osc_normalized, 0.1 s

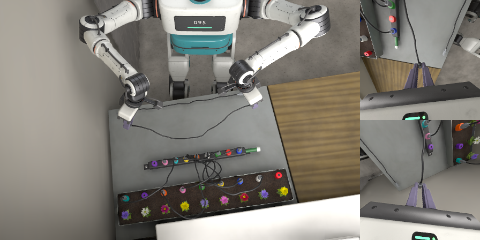R 562 -261 1010, 19 -31 -93, 91 -31 29, 14. L 450 221 976, 1 30 -95, -88 -45 -15, 14. Base. Camera 919 28 2081, -33 -8 -94, -5 100 -6

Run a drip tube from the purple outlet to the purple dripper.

[0.061, 0.013, 0.042, 0.080, -0.050, -0.069, 1.00, 0.052, -0.029, 0.056, -0.069, -0.050, 0.036, 1.00, 0.000, 0.000, 0.000]
